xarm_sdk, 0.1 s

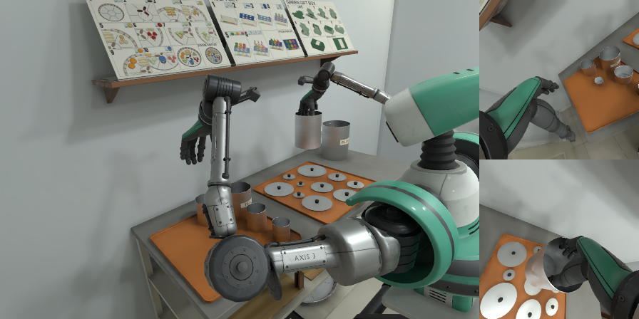R 621 -295 352, -8 4 -100, 95 -31 -8, 70, tips 17 14 128, 21 103 125, 2 95 130, -11 87 119, -18 34 62. L 445 341 395, 0 0 -100, -100 0 0, 96, tips 15 12 123, 21 -106 124, 4 -106 125, -13 -107 122, -28 -104 102. Base. Camera -119 687 664, 73 -57 -37, -64 -76 -7
right.set_servo_cartesian([620.7, -295.3, 352.2, -175.2, -0.7, 71.7])
right.set_gripper_position(622)
right.move_thumb(16.9, 14.0, 127.6)
right.move_index(21.3, 103.5, 124.7)
right.move_middle(2.1, 95.1, 129.5)
right.move_ring(-10.7, 87.1, 119.1)
right.move_little(-18.4, 33.7, 62.1)
left.set_servo_cartesian([445.3, 341.3, 394.7, -179.9, -0.1, -90.0])
left.set_gripper_position(850)
left.move_thumb(15.0, 12.0, 123.1)
left.move_index(21.1, -105.7, 124.2)
left.move_middle(4.0, -106.2, 125.3)
left.move_ring(-12.5, -106.9, 121.5)
left.move_little(-28.1, -104.4, 102.2)
base.move(0.0, 0.0, 0.0)

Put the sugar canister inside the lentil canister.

right.set_servo_cartesian([636.3, -342.7, 360.8, -175.8, -0.4, 68.7])
right.set_gripper_position(850)
right.move_thumb(24.7, -20.7, 120.0)
right.move_index(21.3, 103.4, 124.7)
right.move_middle(-0.4, 110.3, 125.7)
right.move_ring(-12.0, 96.6, 117.1)
left.set_servo_cartesian([445.1, 341.7, 394.7, -179.9, -0.1, -90.0])
base.move(0.0, 0.2, 0.0)
